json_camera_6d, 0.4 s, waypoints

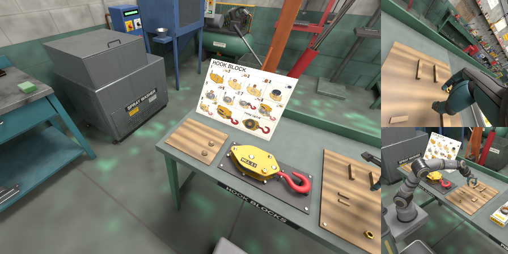R 613 193 525, -1 72 69, 94 -23 25, 18, tips 12 18 105, 13 61 105, 6 36 62. Base. Camera 589, 0 -72 -69
{"arm": {"position": [0.613, 0.193, 0.525], "rotation": [-0.336, -0.656, 0.675, 0.942, -0.227, 0.248], "gripper": 0.018, "thumb": [0.012, 0.018, 0.105], "index": [0.013, 0.061, 0.105], "middle": [0.006, 0.036, 0.062]}, "base": [0.000, 0.000, 0.000]}

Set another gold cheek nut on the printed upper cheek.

{"arm": {"position": [0.711, 0.225, 0.525], "rotation": [-0.543, -0.586, 0.602, 0.840, -0.376, 0.392], "gripper": 0.018, "thumb": [0.012, 0.018, 0.105], "index": [0.012, 0.062, 0.105], "middle": [0.006, 0.036, 0.061]}, "base": [0.000, 0.000, 0.000]}
